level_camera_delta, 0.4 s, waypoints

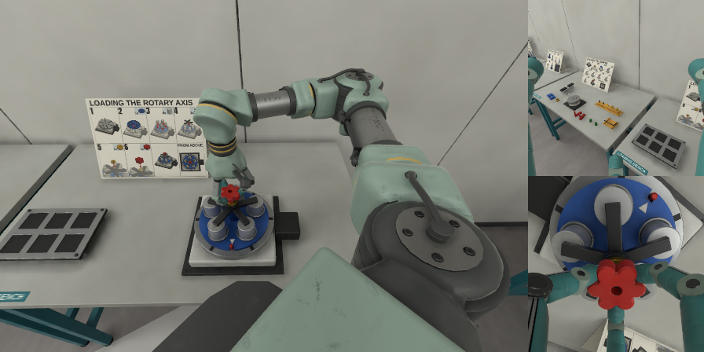R -87 475 399, 0 100 0, -100 0 -8, 37, tips 0 -26 146, 23 14 145, -23 13 145. L -555 41 -55, -64 7 76, 67 -43 61, 142, tips 0 82 147, 71 -41 147, -71 -41 147. Base. Head -46 46. Camera 675, 0 72 70, 100 0 0

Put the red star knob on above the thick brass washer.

R501502500500498500508t500495500i504502500m496502500 L500500500500500500500 B500500500 E501500
